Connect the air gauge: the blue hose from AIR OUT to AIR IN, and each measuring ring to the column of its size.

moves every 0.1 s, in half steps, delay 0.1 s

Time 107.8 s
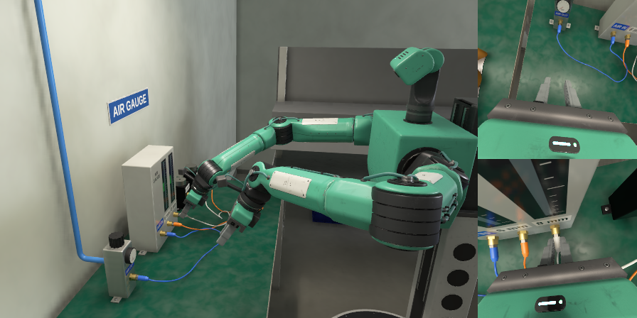C520 R445674564449585509516499599012e542602616 L487636464448585509518500598028e564571381

R506498501
hold
hold
hold
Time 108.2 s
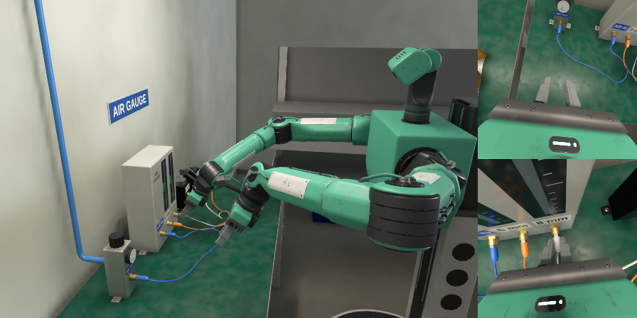C520 R445674564447584509516500599012e542602618 L486636464448585509518500598028e564571381

hold
R506498501500500500516
hold
hold
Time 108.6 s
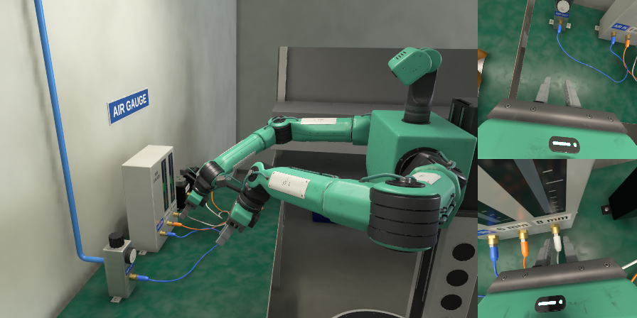C520 R445674563447584509516500599028e543602618 L486636464448585509518500598028e564571381

hold
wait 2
R514472497
R528446497
R545424496e509454531 Le496498504
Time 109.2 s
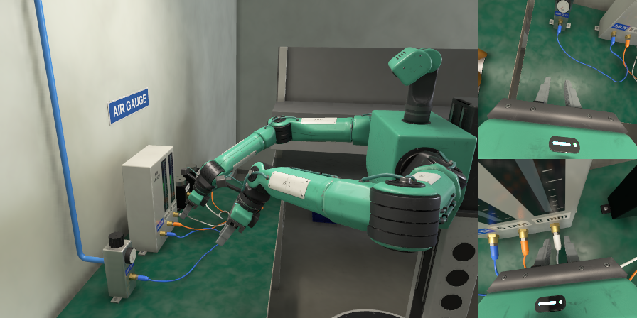C520 R447672563447584509516500599028e543600619 L486636464448585509518500598028e564571381

R559414491498500500540e515444536
R571412488498500500540
R580418487500500500540
R577426489
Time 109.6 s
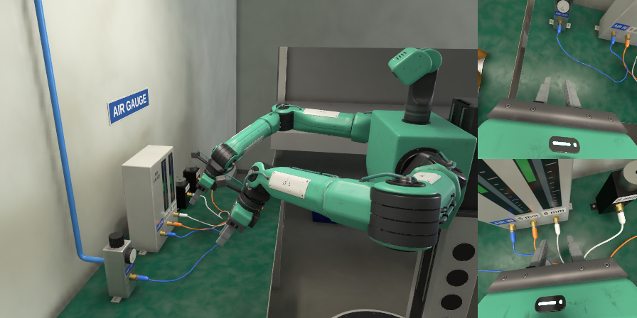C520 R458655561446584508516500599051e546589628 L487636464448585509518500598028e564571381

R569436490
R555454493
R539468496
R520482498
